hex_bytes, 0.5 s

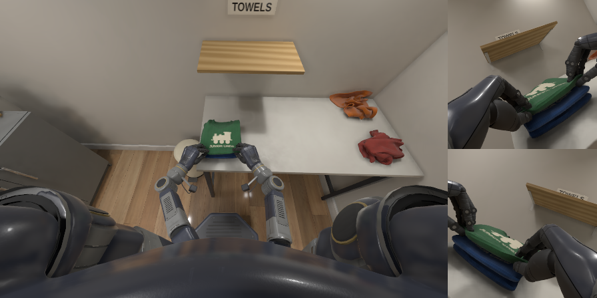R 58 633 356, -48 64 60, -20 -75 63, 3, tips 15 35 125, 20 53 126, 3 53 126, -12 48 122, -28 49 110. L -90 633 351, 49 64 59, -21 75 -63, 1, tips 16 -36 125, 24 -52 126, 3 -53 126, -13 -47 122, -27 -49 110. Base. Head 0 60. Camera 695, 0 87 50, 100 0 0

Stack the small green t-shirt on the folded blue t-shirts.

8198047DD800800800C297D95EC8B180F9C68747FF9478387F29548267FC9048028187F77DD800800800C4E7D6A298AF8126898577FF6CA8317FE7088027F671A800800800800800800
